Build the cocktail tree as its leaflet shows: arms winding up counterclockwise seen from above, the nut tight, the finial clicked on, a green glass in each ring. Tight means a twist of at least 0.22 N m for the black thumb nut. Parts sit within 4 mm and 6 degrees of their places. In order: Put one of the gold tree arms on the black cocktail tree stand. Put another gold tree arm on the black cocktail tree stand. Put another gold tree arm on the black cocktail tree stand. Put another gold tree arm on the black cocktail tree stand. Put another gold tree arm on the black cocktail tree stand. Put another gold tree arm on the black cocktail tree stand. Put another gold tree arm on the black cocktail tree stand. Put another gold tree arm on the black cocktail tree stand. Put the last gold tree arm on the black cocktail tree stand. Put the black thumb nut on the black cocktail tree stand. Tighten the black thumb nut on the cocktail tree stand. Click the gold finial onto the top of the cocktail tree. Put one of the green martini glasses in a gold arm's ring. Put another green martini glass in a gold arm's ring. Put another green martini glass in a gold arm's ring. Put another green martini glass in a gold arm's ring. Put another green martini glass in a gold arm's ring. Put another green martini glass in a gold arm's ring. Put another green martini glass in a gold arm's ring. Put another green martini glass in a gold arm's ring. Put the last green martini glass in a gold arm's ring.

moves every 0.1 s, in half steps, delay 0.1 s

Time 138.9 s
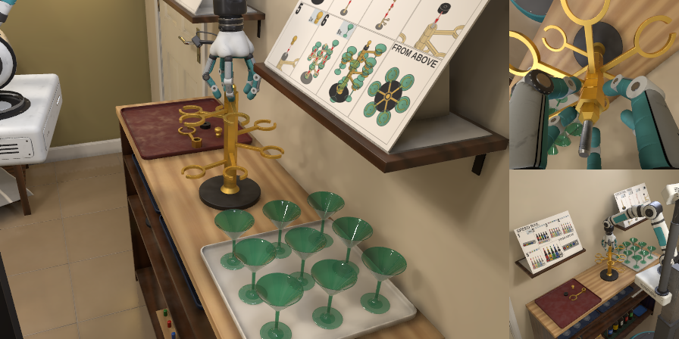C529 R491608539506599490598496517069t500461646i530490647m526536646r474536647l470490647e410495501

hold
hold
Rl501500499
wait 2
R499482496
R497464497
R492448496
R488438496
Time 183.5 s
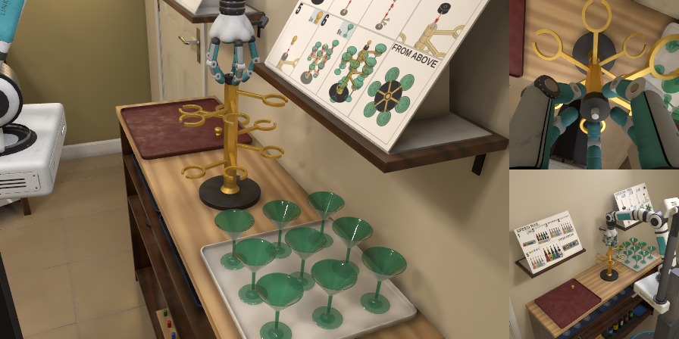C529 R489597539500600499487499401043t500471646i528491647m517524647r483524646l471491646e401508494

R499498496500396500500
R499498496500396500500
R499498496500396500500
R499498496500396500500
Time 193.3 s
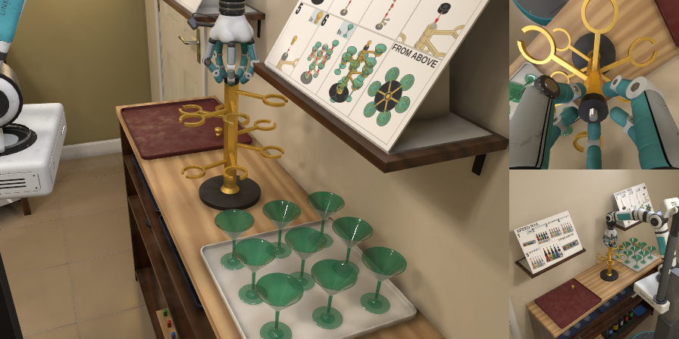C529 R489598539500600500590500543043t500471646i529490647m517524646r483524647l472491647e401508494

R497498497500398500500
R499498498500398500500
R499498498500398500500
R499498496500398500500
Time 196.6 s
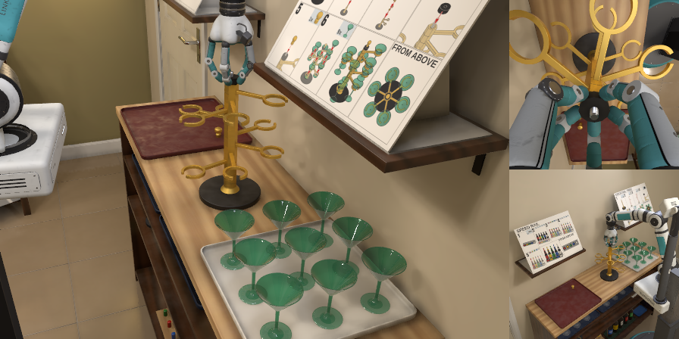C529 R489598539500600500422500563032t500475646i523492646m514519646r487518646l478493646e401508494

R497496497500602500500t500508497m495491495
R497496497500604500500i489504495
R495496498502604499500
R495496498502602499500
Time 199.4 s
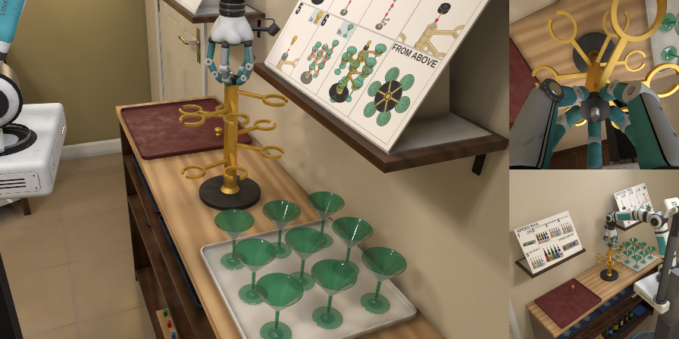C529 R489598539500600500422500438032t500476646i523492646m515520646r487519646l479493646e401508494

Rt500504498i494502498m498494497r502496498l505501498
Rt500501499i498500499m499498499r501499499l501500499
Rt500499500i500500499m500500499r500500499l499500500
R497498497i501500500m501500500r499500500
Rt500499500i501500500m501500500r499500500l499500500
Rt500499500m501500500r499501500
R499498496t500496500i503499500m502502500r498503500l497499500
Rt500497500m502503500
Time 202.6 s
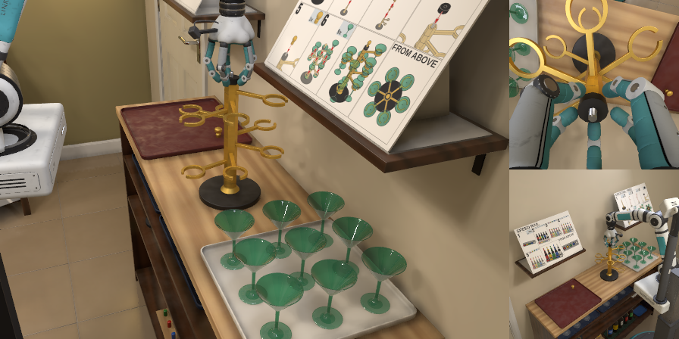C529 R489598539500600500525500597044t500470646i528491647m518524646r483524646l472491646e401508494

R499498496500398500500
R499498496500398500500
R497498497500398500500
R497498497500398500500
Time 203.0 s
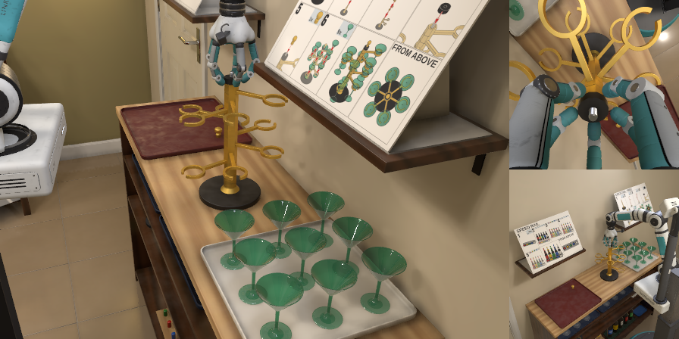C529 R489598539500600500450500586044t500470646i528491647m518524646r483524646l472491646e401508494

R499496498500396500500
R499496498500396500500
R499498496500398500500
R497498497502398499500
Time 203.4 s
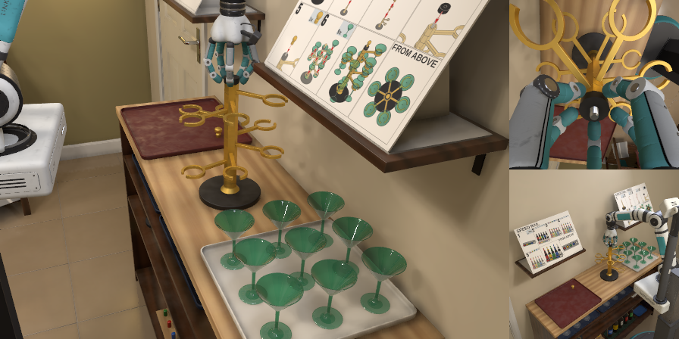C529 R489598539500600499403500525044t500470646i528491647m518524646r483524646l472491646e402508495

R497498497502412499500
R499498496500450500500
R499498496500484500500
hold
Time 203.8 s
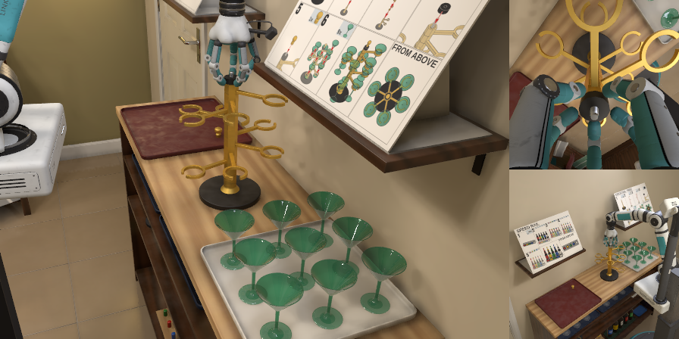C529 R489598539500600499403500474044t500470646i528491647m518524646r483524646l472491646e401508494

hold
Rt500501500i497501499m499498500r501499500l502501500
Rt500505500i495501499m498496500r502497500l504501500
Rt500508500i495501500
Rt500504500i498500500m497496500r502497500l504501500
Rt500499500i501500500m497496500r502497500l504501500
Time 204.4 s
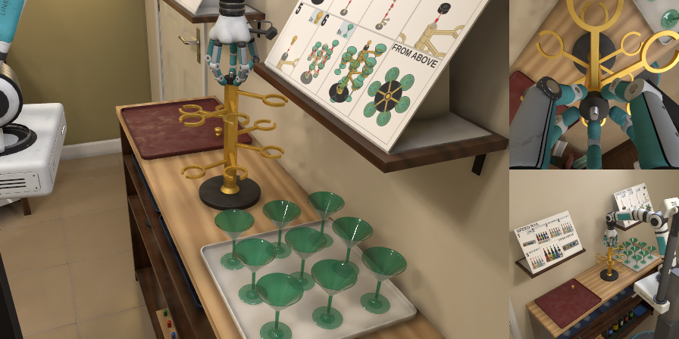C529 R489598539500600500403500474037t500474646i526492647m516522646r484522646l475492646e401508494

Rm497496500r502497500l504502500
Rm499500500r502497500l500501500
Rt500504499i495501498m497497498r502498499l504501498
Rt500507498i490503496m494493496r504494497l508503496
Ri490503496m494493496r504494496
R499498498500512500500
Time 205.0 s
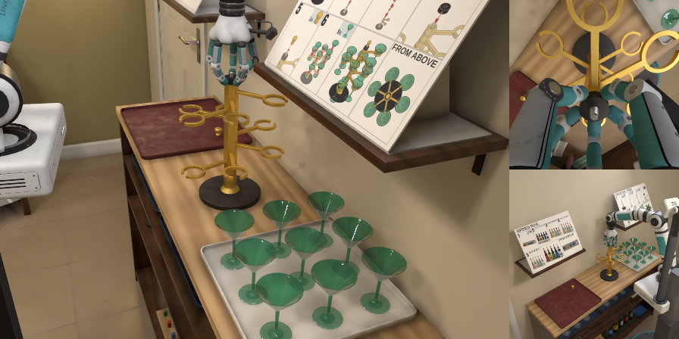C529 R489598539500600500403500474031t500475646i525492646m514519646r487518646l478493646e401508494

R499498498500552500500
R499498498500588500500t500505498
R499498496500600500500t500506498m494493496l509502496
R497498497500602500500t500507497i490503496m493492495r505493496l510502495
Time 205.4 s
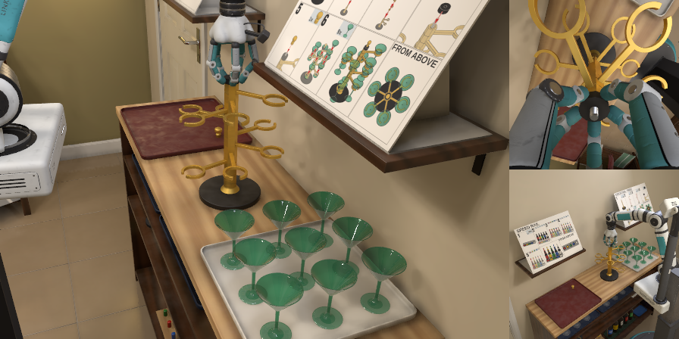C529 R489598539500600500402500520031t500475646i525492646m514519646r487518646l478494646e402508494

R497498497500604500500i489503495m492491494r506492495l511502494
R497498497500602500500t500508496i489504495
R497498497500602500500
R497498497500602500500
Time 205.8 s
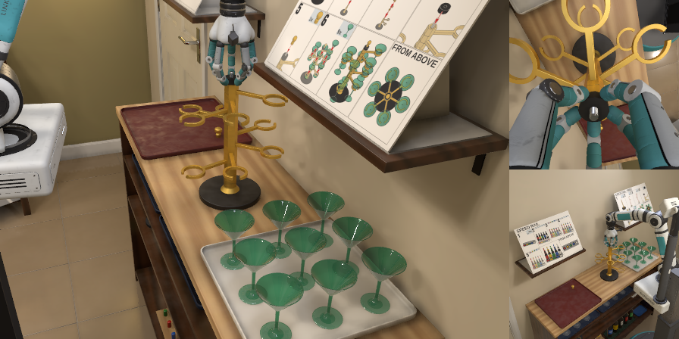C529 R489598539500600500444500583030t500476646i524493646m513518646r486518645l477493646e401508494

R497498497500602500500l512503495
R497498497500604500500
R497498497500604500500
R495498498500602500500
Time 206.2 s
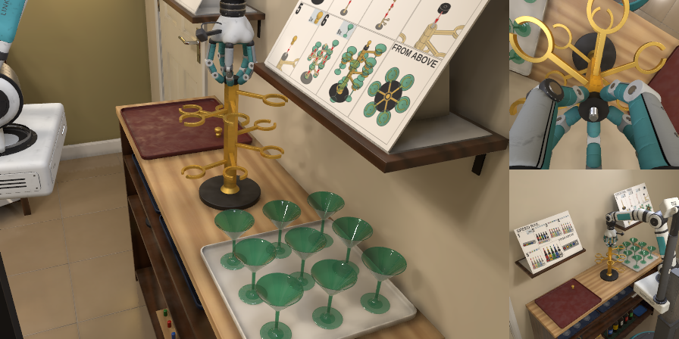C529 R489598539500600499519501598030t500476646i524493646m513519646r486518645l477493646e401508494

R495498498502602499500
R495498498502602499500
R495498498500602500500
R495498498501602502500
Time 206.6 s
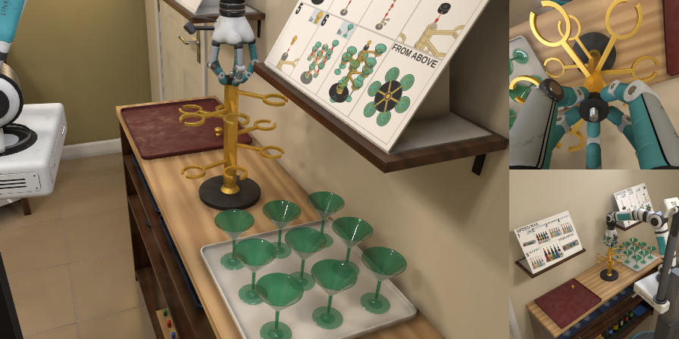C529 R489598539501600500583500556031t500476646i524494646m513519646r486519646l477494646e401508494

R496498499501604502500
R496498499500604500500i490501496r508492495
R496498499500602500500
R496498499502602499500
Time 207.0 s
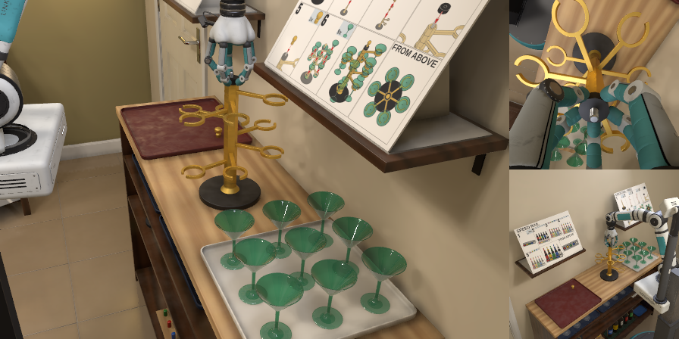C529 R489598539500600499598500481031t500476646i524494646m513519646r486519646l477494646e401508494

R496498499502602499500
R496498499500602500500
R497498499500602500500
R497498499500602500500
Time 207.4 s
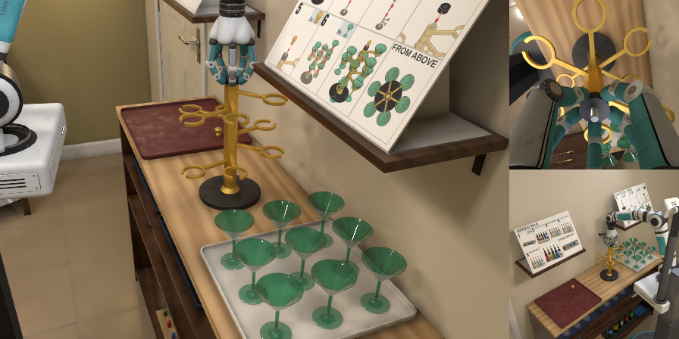C529 R489598539500600499557499418031t500477646i524493646m514519646r487519646l478495646e401508494

R497498499502604499500i489503495r506491495
R498498501502604499500
R497498499500602500500
R497498499500602500500
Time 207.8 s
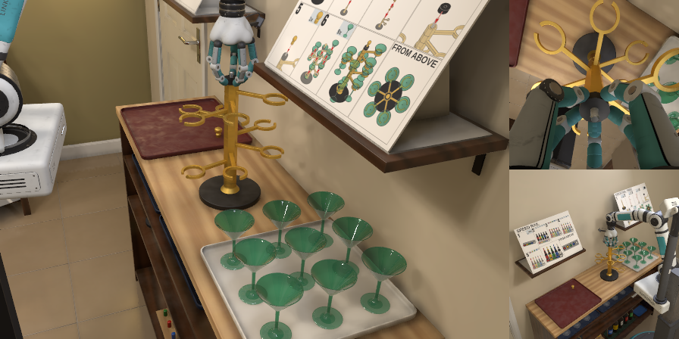C529 R489598539500600500482500402031t500476646i524493646m514519646r487519646l478494646e401508494

R497498499500602500500
R497498499500590500500
R497498499500552500500
Rm491491494
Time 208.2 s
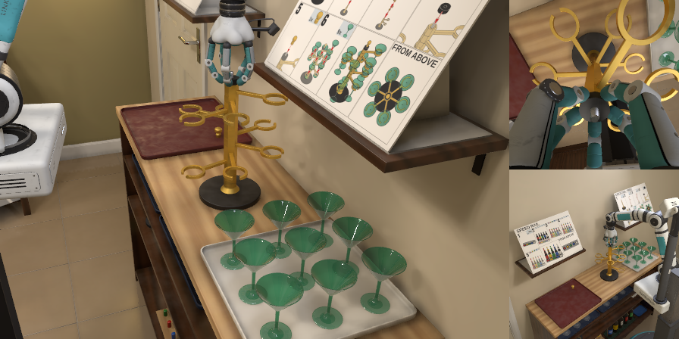C529 R489598539500600499427499432031t500476646i524493646m514519646r487519645l478494646e402508494

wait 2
Rt500505498i493502497m494494497r504495497l507501497
Rt500501499i498500499m499499499r501499499l502500499
Rt500499500i501500500m500501500r500501500l499500500
Rm500501500
Rt500499500m500501500r499501500l499500500
Rt500499500i500499500m500501500
Rt500497500i502499500m501502500r498502500l497499500
Ri503499500
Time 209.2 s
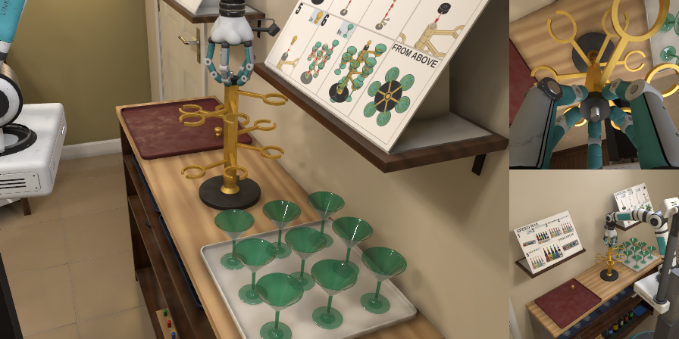C529 R489598539500600499422499437035t500474646i527493647m516521647r486521646l476494646e401508495

Rt500499500
Ri501499500m501502500r499501500l498499500
R499498496502488499500t500499500i500499500r498502500l498498500
R499498496502448499500r498502501
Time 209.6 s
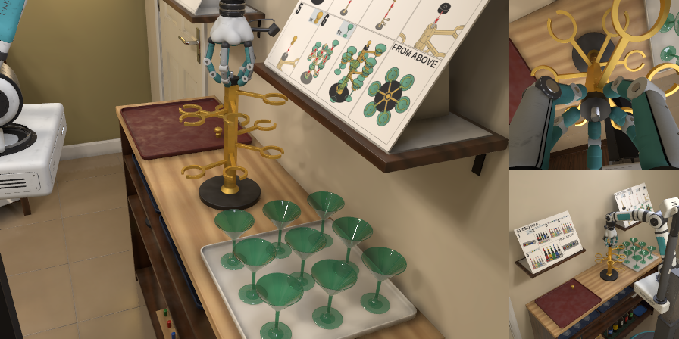C529 R489598539500600499423499436039t500472646i529492647m517523647r484522646l473493646e402508495

R499498496500412500500t500498501m501501500
R499498496500400500500
R499498498500398500500
R499498498500398500500
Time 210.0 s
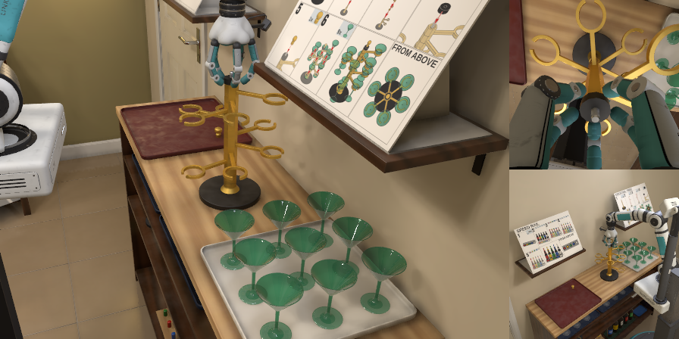C529 R489598539500600500476500403043t500470647i529491647m518524647r483524647l472491646e401508494

R497498497500398500500
R497498497500398500500
R499496496500398500500
R499498496500396500500
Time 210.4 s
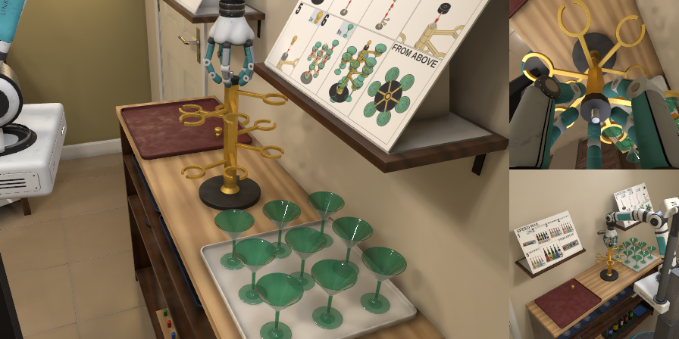C529 R489598539500600499552499414044t500470647i529491647m518524647r483524647l472491646e401508494

R499498496500396500500
R499498498500398500500
R499498498500398500500
R497498497500398500500
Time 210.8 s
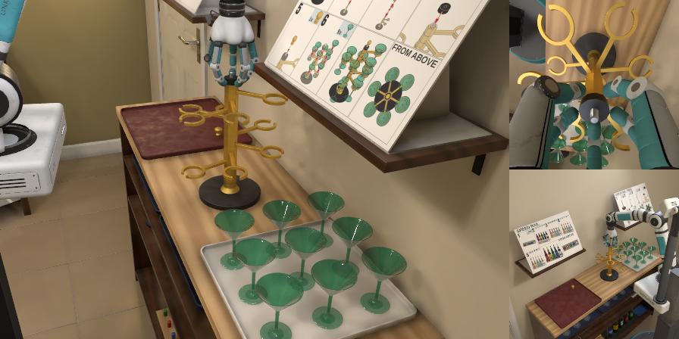C529 R489598539500600499597499476044t500470647i529491647m518524647r483524647l472491646e401508494

R497498497500398500500
R499498496500398500500
R499498498501398502500
R499498498500398500500
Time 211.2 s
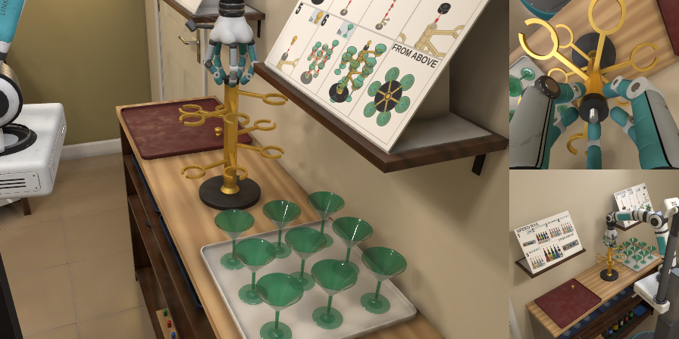C529 R489598539500600500586500551044t500470647i529491647m518524647r483524647l472491646e401508494

R499498496500398500500
R497498497500398500500
R497498497500398500500
R499498496500396500500
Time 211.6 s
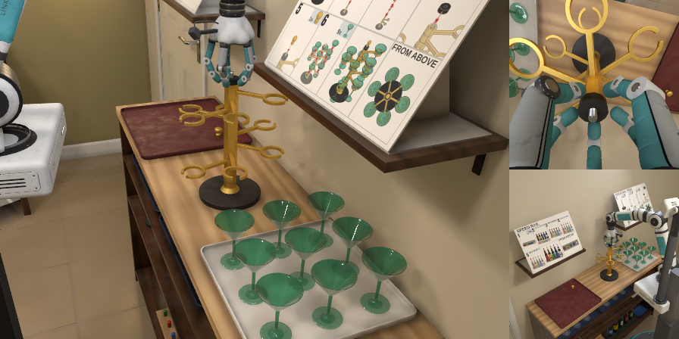C529 R489598539500600500525500597044t500470647i529491647m518524647r483524647l472491646e401508494

R499498498500396500500
R499498498500398500500
R497498497500398500500
R497498497500398500500
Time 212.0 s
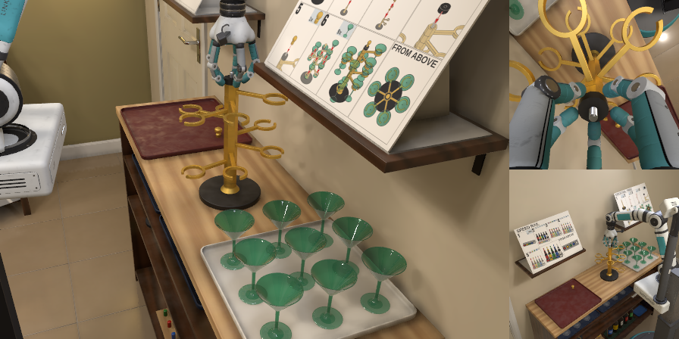C529 R489598539500600500449500586044t500470647i529491647m518524647r483524647l472491646e402508495

R499498496500398500500
R499498496502398499500
R499498496502398499500
R499498496500398500500
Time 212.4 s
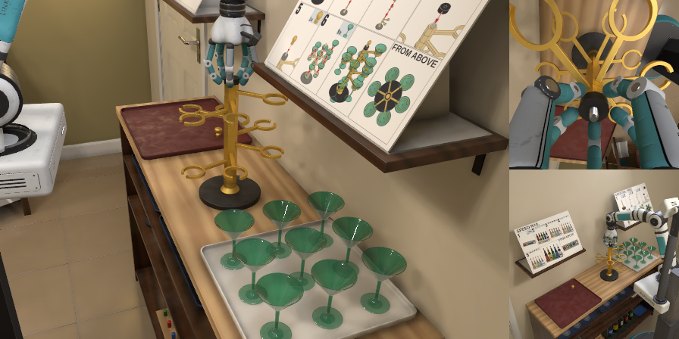C529 R489598539500600500403500525044t500470647i529491647m518524647r483524647l472491646e402508494

R497498499499410498500
R497498499500450500500
R499496496500484500500
R499498496
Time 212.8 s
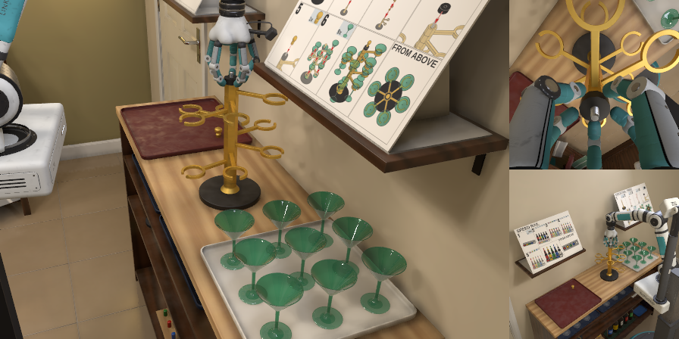C529 R489598539500600499404500474044t500470647i529491647m518524647r483524647l472491646e401508494

hold
Rt500503500i498500500m498498500r501498500l501500501
Rt500506500i495501500m497496500r503496500l504501501
Rm497496500r503496500l504501500
Ri495502500m497496500r503496500l506502500
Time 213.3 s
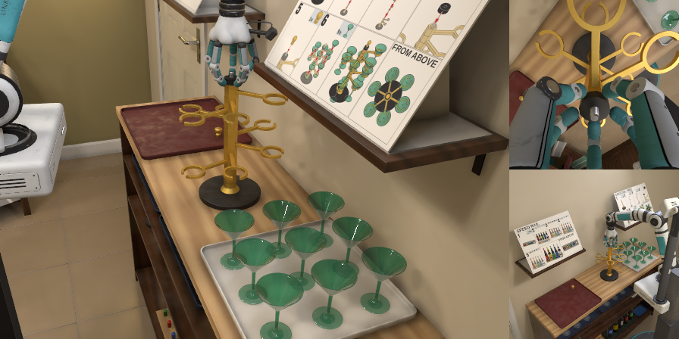C529 R489598539500600499404500473039t500473647i527491647m516523647r484523647l473491647e401508494

Rt500500499i495502500m497496500r503496500l505502500
Rt500505498i496501498m497496498r502496498l504501498
Rt500510496i490503495m494492495r506492495l509503495
Rt500512495i488504493m493490493r507490493l512504493
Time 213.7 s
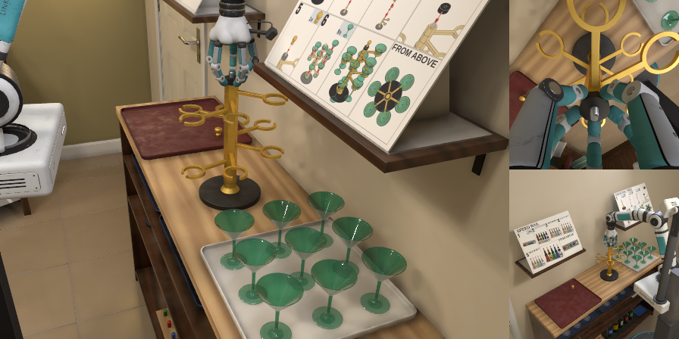C529 R489598539500600499404500473034t500474647i524492647m514520647r486519647l477493647e401508494

R499498496502514499500i488504494m493490494
R497498497502554499500t500511495i488504494m493489494
R497496497500590500500i487504494
R497496497500604500500t500512495i486504493m492488493r507489494l512504494
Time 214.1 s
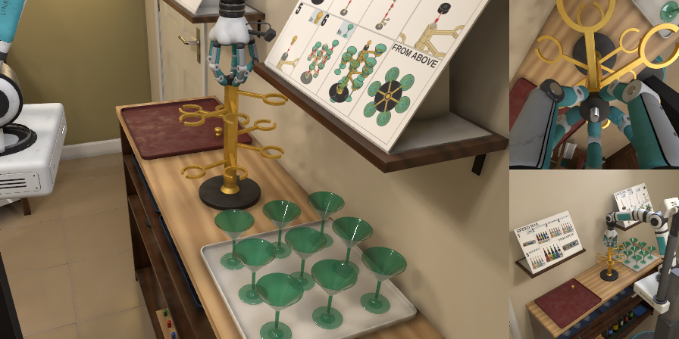C529 R489599539500600500400500491031t500475647i523492646m514519646r487519646l478493646e401508494

R497496497500606500500t500514494i484505492m491486492r508488493l514504493
R497496497501606502500t500514493i483505491m491485491r509487492l515505492
R497496497501606502500
R497496497500604500500
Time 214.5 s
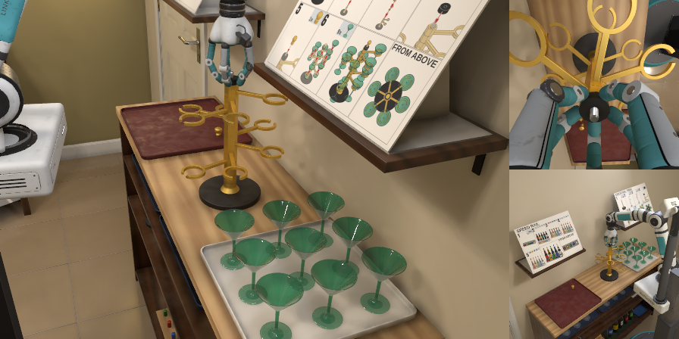C529 R489599539500600500424500565031t500475647i523492646m513519646r487518646l478493646e401508494

R495496498500604500500
R495496498502606499500
R495496498502606499500
R495496498500606500500
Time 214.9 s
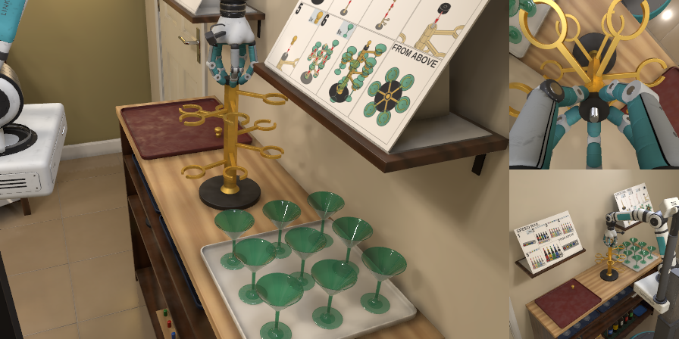C529 R490599539500600500494500600031t500476647i522492646m513519646r487518646l478493646e401508494

R495496498501606502500
R495496498501606502500
R496496499500606500500
R496496499500606500500
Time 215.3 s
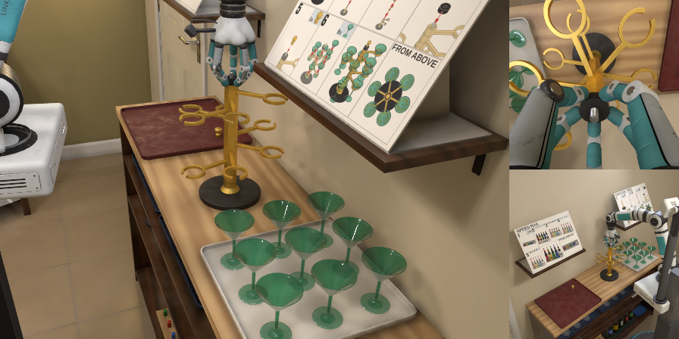C529 R489599539500600499568501573031t500476646i522493646m513519646r487519646l478494646e401508494

R496496499502606499500
R496496499502604499500m493484491r509486492l516504492
R496494499502604499500
R496494499500606500500
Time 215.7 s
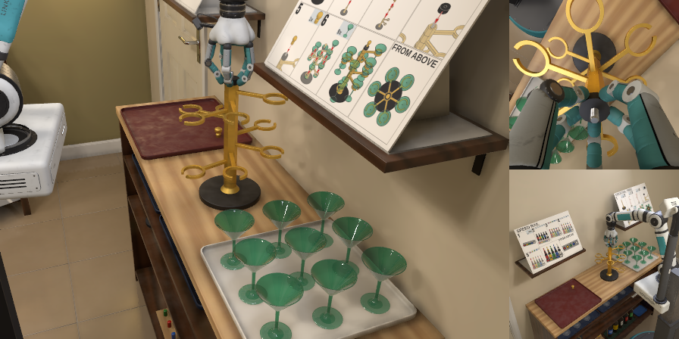C529 R489599539500600500600500503031t500476646i522493646m513520646r487519646l478494646e401508494

R496496501500606500500
R496494501502606499500
R498494501502606499500m491484491r507485492l515502492
R498494501500606500500
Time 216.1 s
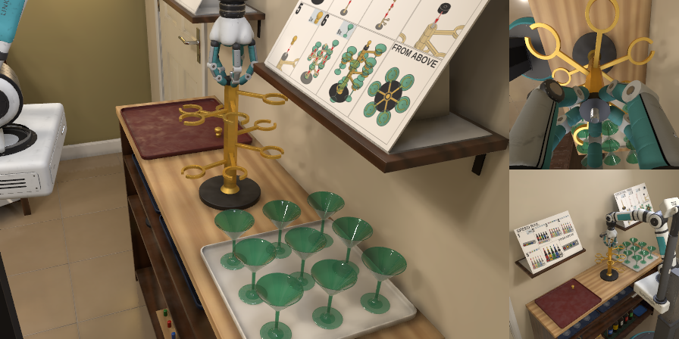C529 R489599539500600499571500430031t500476646i522492646m514519646r488520646l479495646e401508494

R498494501500606500500
R498494501502606499500i484507492r506483492l515500493
R497494499502594499500i485510491m488487491r504482491l516498492
R497494499500554500500i486512491m487488491r502481491l517496492
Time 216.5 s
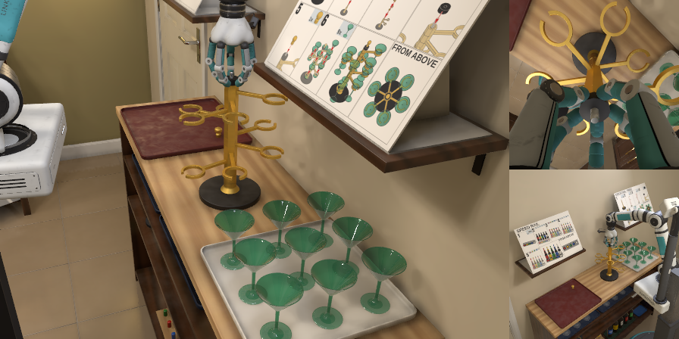C529 R489599539500600500499500400031t500476646i521489646m516517646r490521646l478497646e401508494

R497494499500518500500
Ri486514491m485489491r501481491l517495492
hold
R497494499500498500500t500509497i490507495m491493495r503488495l510499496
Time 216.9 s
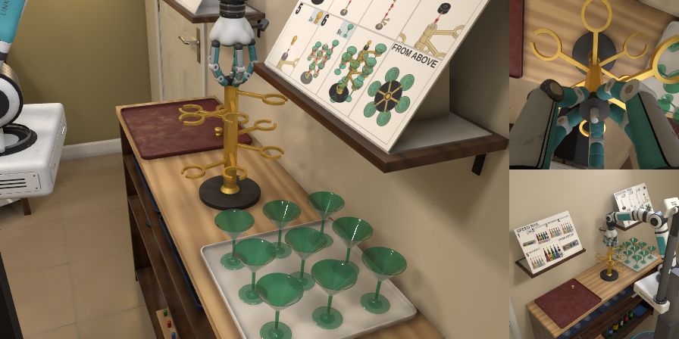C529 R489599539500600500476499403031t500476646i521489646m516517646r490521646l478496646e401508494

R497494499500488500500t500502499i498502499m498498499r500497499l503500499
R497494499502482499500t500499500i500499500m501500500r500501500l500501500
R497496499502488499500i500499500l499500500
R497494499t500499499i500499499m501500499
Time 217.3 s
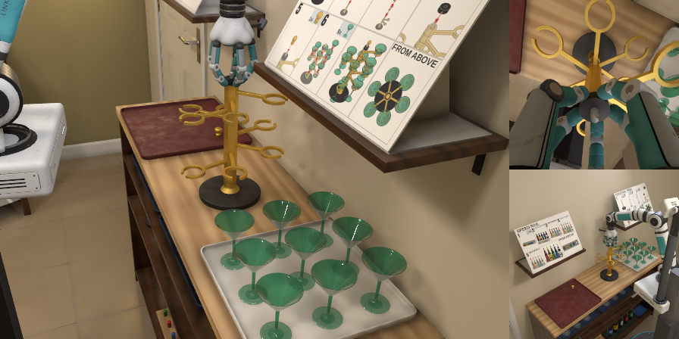C529 R489599539500600500484500401034t500475647i523489646m517519647r489522646l477496646e401508494

R499490498i501499499r500500499l499500499
R499482498t500496499i503499499m502501499r498502499l497499499
R499474498t500497500m502502499r497503499l497499500
R497472497
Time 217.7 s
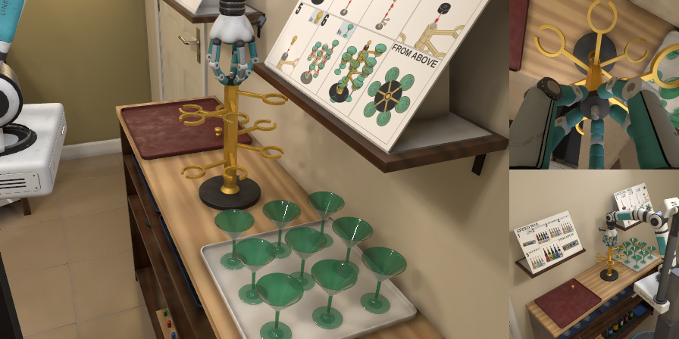C529 R489597539500600500485500401037t500473646i524488645m518520646r489524646l476496645e401508494

R497484497i502501501m500502501r497501501l497498501
R499494496t500499501i502502501m499502501r497499501l498497501
Ri502503501m498502501r497499501l498497501
Rl499497500
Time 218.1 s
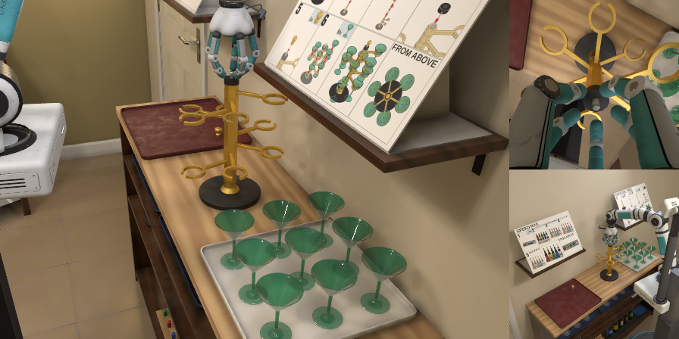C529 R489593539500600500485500401043t500471646i527488646m519522646r485525646l473494646e400508494

R497492497r499499500l500498500
R497476499t500501500m499500500
R496460506499494498500i499501500
R491454522499480496500
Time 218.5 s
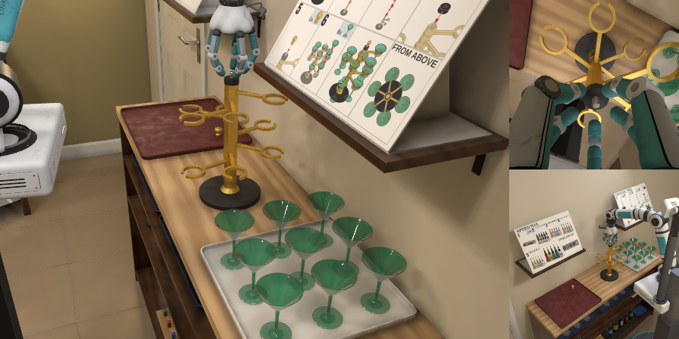C529 R489591539500600500485500401043t500470647i528490646m518523647r483524646l472491646e400508494

R485464542499468496500
R488492560499464498500
R489522564500464500500
R488546553501464502500
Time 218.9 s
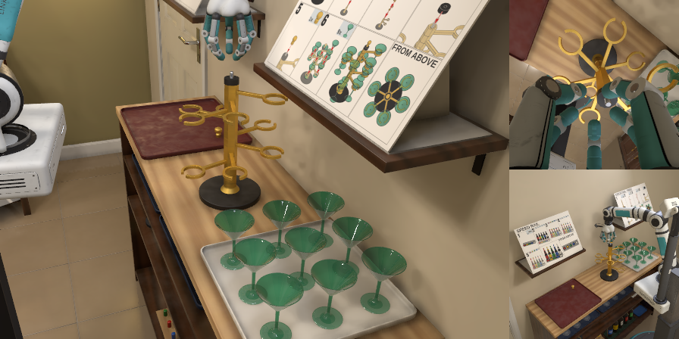C529 R487585548502600499506499400042t500471647i527491646m517523646r483524646l472491646e400508496

R485554535501466502500
R486548520502474499500
R488534509502484499500
R492516503502492499500
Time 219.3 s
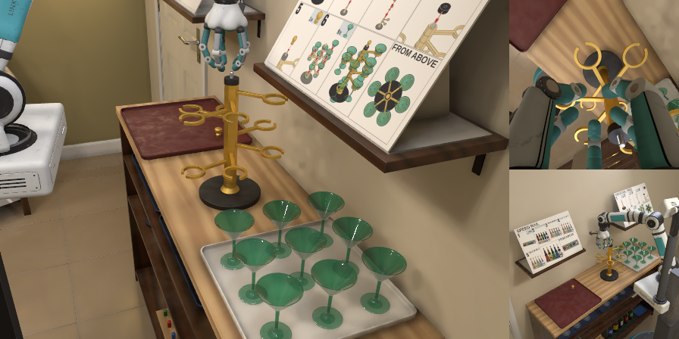C529 R485596558501600499530499405042t500471647i527491646m517523646r483524646l472491646e402510501

hold
hold
hold
B494503500
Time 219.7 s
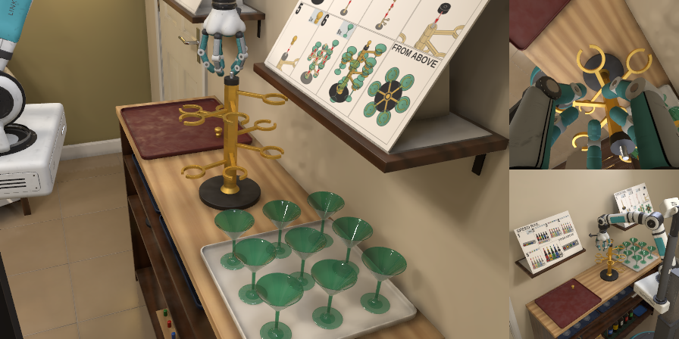C529 R484598559502600500534500406042t500471647i527491646m517523646r483524646l472491646e402510501

B482508500
B470514500
B464517500
B467515500
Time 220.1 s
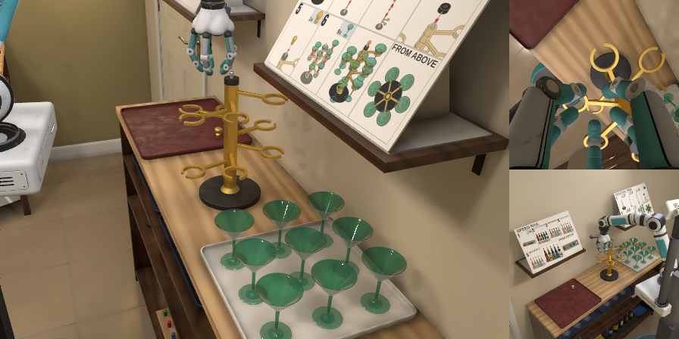C529 R474598560501600500533500406042t500471647i527491646m517523646r483524646l472491646e394510502

B479510500
hold
hold
hold
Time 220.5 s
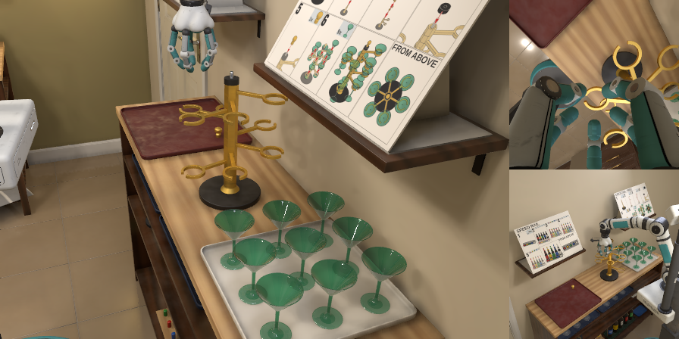C529 R465598562502600500533500406042t500471647i527491646m517523646r483524646l472491646e384510505

hold
hold
hold
hold
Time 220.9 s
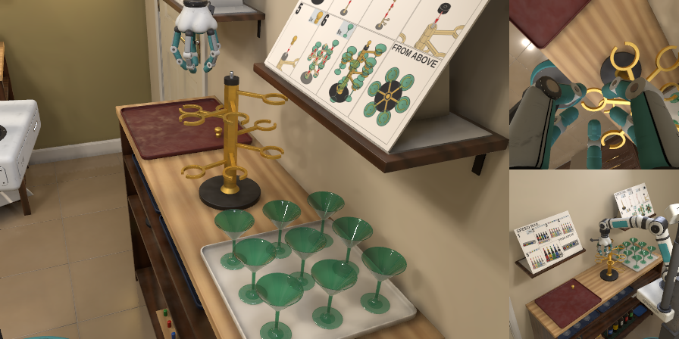C529 R466598562502600500533500406042t500471647i527491646m517523646r483524646l472491646e385510505

R501498496
hold
hold
R494514506499492498500
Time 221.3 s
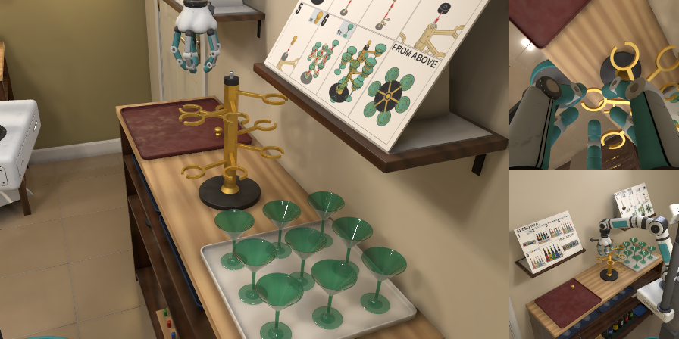C529 R466598562502600500533500406042t500471647i527491646m517523646r483524646l472491646e385510505

R491532516501484496500
R487548524500476494500
R486558531500468494500
R485564535500466494500
